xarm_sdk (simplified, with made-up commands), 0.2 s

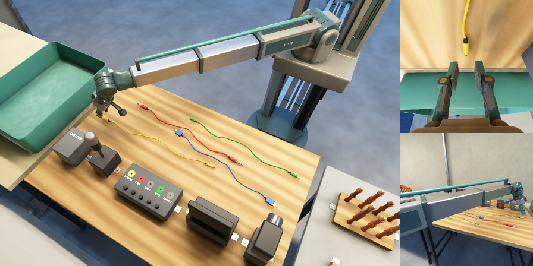R 783 -676 64, 2 -42 -91, 100 5 0, 28. Base. Camera 1201 61 954, -49 -28 -83, -49 87 -1
arm.set_servo_cartesian([783.2, -675.6, 63.5, 179.9, 24.8, 93.1])
arm.set_gripper_position(246)
base.move(0.0, 0.0, 0.0)

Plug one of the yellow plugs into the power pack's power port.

arm.set_servo_cartesian([783.2, -674.6, 56.5, 179.9, 24.7, 93.2])
base.move(-0.2, 0.0, 0.0)
